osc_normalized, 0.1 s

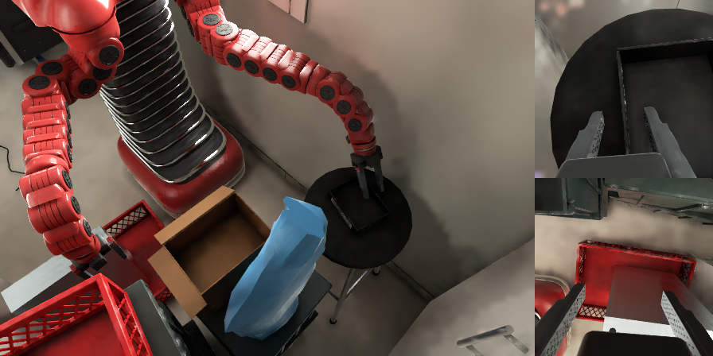R 522 -516 723, -1 1 -100, -1 -100 0, 80. L 864 175 681, 57 -17 -80, -29 -96 0, 42. Camera 1030 -434 1729, -35 35 -87, 71 71 0

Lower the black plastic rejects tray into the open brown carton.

[0.000, 0.000, 0.000, 0.000, 0.000, 0.000, -1.00, 0.000, 0.000, 0.000, 0.000, 0.000, 0.000, -0.05]
